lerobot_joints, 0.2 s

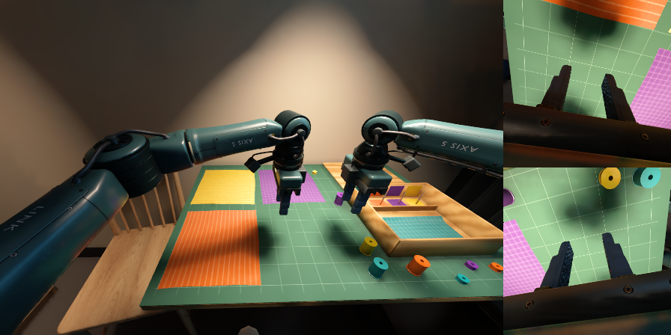R joints 109 56 -103 102 -79 91 135, 456 -277 942, 0 0 -100, -100 0 0, 39. L joints 97 -3 -87 71 -84 95 165, 455 -88 941, -1 0 -100, 100 1 -1, 40. Torso joints 307. Base. Head -1 31. Camera 120 -1 1258, 86 -1 -52, -2 -100 0
{"right_j1.pos": 109.5, "right_j2.pos": 56.0, "right_j3.pos": -103.0, "right_j4.pos": 102.2, "right_j5.pos": -78.8, "right_j6.pos": 91.1, "right_j7.pos": 134.9, "right_grip.pos": 35, "left_j1.pos": 97.0, "left_j2.pos": -2.8, "left_j3.pos": -86.6, "left_j4.pos": 70.8, "left_j5.pos": -83.7, "left_j6.pos": 95.4, "left_j7.pos": 164.8, "left_grip.pos": 37, "t1.pos": 306.6, "forward.pos": 0.0, "left.pos": 0.0, "turn_left.pos": 0.0, "pan.pos": -0.9, "tilt.pos": 31.0}

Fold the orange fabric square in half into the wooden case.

{"right_j1.pos": 109.5, "right_j2.pos": 56.1, "right_j3.pos": -102.9, "right_j4.pos": 102.3, "right_j5.pos": -78.8, "right_j6.pos": 91.1, "right_j7.pos": 134.9, "right_grip.pos": 35, "left_j1.pos": 97.0, "left_j2.pos": -2.9, "left_j3.pos": -86.6, "left_j4.pos": 70.8, "left_j5.pos": -83.7, "left_j6.pos": 95.4, "left_j7.pos": 164.8, "left_grip.pos": 37, "t1.pos": 306.6, "forward.pos": -0.4, "left.pos": 17.5, "turn_left.pos": 0.0, "pan.pos": -0.9, "tilt.pos": 31.0}
